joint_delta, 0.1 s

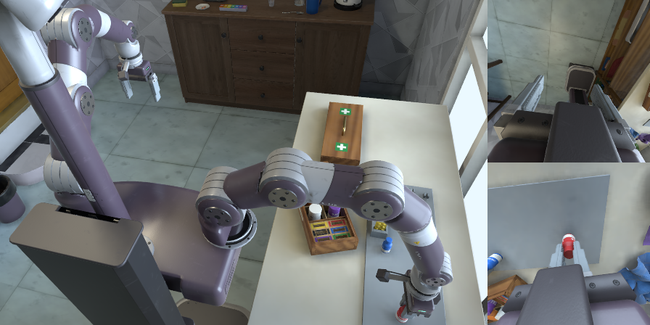R joints 89 57 20 74 0 29 -4, 70 -645 73, 0 1 -100, -100 -9 0, 20. L joints 7 34 -6 97 0 55 -7, 492 242 338, 0 0 -100, 0 -100 0, 94. Torso joints 810. Base. Camera -395 -399 1045, 66 23 -72, 26 -96 -7

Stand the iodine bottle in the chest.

R478434507551499509518480 L502501500499501500498500 B500500500
